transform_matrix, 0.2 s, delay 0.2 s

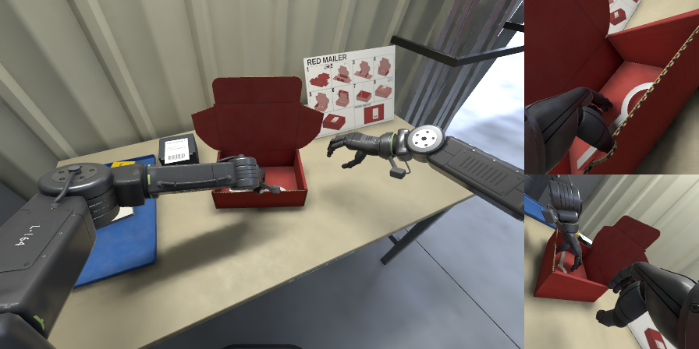R 580 -214 917, 23 35 -91, 50 75 42, 39, tips 13 13 104, 17 65 105, 3 65 105, -10 66 102, -23 68 92. L 565 11 796, 0 0 -100, -98 21 0, 76, tips 13 5 105, 17 -83 106, 4 -84 105, -11 -83 103, -23 -81 89. Base. Head 0 47. Camera 134 -1 1336, 68 0 -73, 0 -100 0
right matrix: -0.832 0.504 0.234 0.580 0.555 0.755 0.349 -0.214 -0.001 0.420 -0.908 0.917; gripper: 0.039; thumb: 0.013 0.013 0.104; index: 0.017 0.065 0.105; middle: 0.003 0.065 0.105; ring: -0.010 0.066 0.102; little: -0.023 0.068 0.092
left matrix: -0.206 -0.978 0.004 0.565 -0.978 0.206 0.002 0.011 -0.003 -0.003 -1.000 0.796; gripper: 0.076; thumb: 0.013 0.005 0.105; index: 0.017 -0.083 0.106; middle: 0.004 -0.084 0.105; ring: -0.011 -0.083 0.103; little: -0.023 -0.081 0.089
base: 0.000 0.000 0.000
head: 0.002 0.822

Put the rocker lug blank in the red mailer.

right matrix: -0.832 0.504 0.234 0.580 0.555 0.755 0.348 -0.214 -0.002 0.419 -0.908 0.917
left matrix: -0.206 -0.978 0.004 0.570 -0.978 0.206 0.002 0.015 -0.002 -0.003 -1.000 0.827; gripper: 0.077; index: 0.018 -0.084 0.106; ring: -0.011 -0.083 0.102; little: -0.023 -0.083 0.088
head: -0.001 0.822
